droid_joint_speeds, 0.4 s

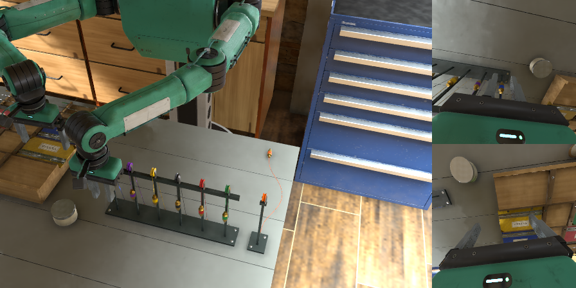R joints 93 33 -84 84 -88 98 -130, 668 -185 139, 0 0 -100, 0 -100 0, 110. L joints 95 -2 -89 31 -88 94 -151, 794 34 124, 0 0 -100, -6 -100 0, 29. Torso joints 516. Camera 1404 437 957, -71 -14 -69, -22 98 2

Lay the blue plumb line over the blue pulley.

[0.00, 0.00, 0.00, 0.00, 0.00, 0.00, 0.00, 0.00, 0.16, -0.02, 0.03, -0.05, 0.01, 0.06, -0.03, 0.74, 0.000]
